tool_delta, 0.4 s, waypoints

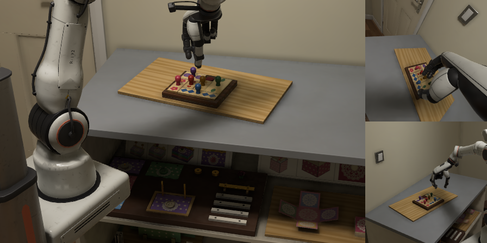R 18 766 1704, 0 100 -3, -22 3 98, 50, tips 21 31 177, 34 102 178, 9 102 178, -14 57 94, -31 55 85. Camera 1753, -1 50 86, 100 3 0

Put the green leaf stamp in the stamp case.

R507495501501501500499t500501500i500500500m500500500r500500499l500500500
